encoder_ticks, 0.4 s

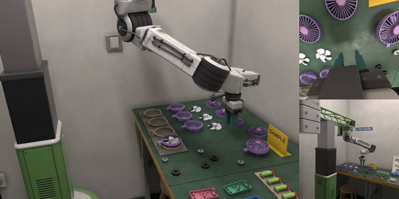R joints 64 71 -109 99 -112 75 -139, 730 -70 74, 0 0 -100, 0 -100 0, 37. Torso joints 529. Base. Camera 129 -1095 672, 20 90 -38, 97 -24 -4
2779,2858,802,3171,771,2900,465,37,529,0,0,2048

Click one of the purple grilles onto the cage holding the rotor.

2645,2843,862,2922,826,2870,339,37,530,0,0,2048
